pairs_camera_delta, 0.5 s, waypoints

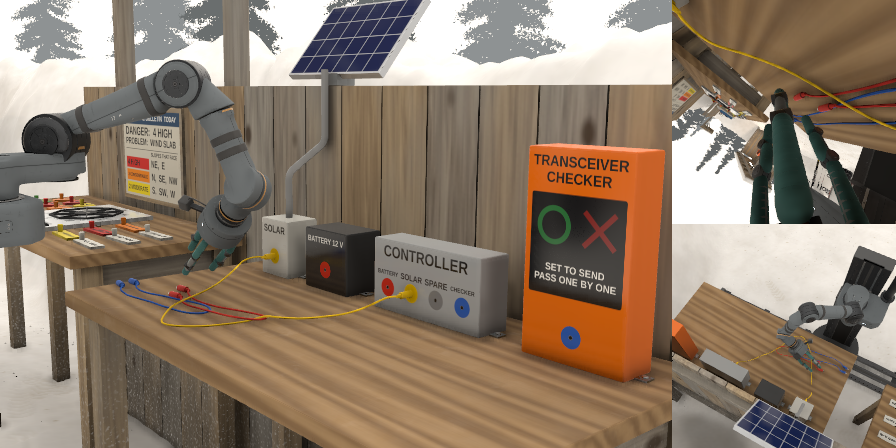R -306 80 1797, -45 51 73, 37 86 -36, 59. Base. Camera 452, 0 -99 -16

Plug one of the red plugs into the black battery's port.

position x=-18 y=+32 z=-6 rotation rx=+0.1 ry=-6.1 rz=-1.0 | base forward=+0 left=+0 turn_left=+0.0
